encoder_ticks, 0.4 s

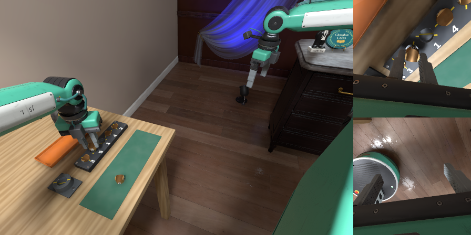R joints 15 111 -16 117 108 -80 19, 409 -523 146, 0 0 -100, 0 -100 0, 110. L joints 106 18 -118 80 -70 71 19, 667 79 49, 0 0 -100, -59 -81 0, 25. Torso joints 514. Camera 194 144 502, 53 -52 -67, -71 -70 -1
2215,3310,1861,3375,3276,1134,2269,110,3259,2251,701,2955,1256,2853,2259,25,514

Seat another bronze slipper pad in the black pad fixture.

2214,3310,1862,3375,3276,1134,2270,110,3254,2251,700,2954,1254,2851,2253,0,514
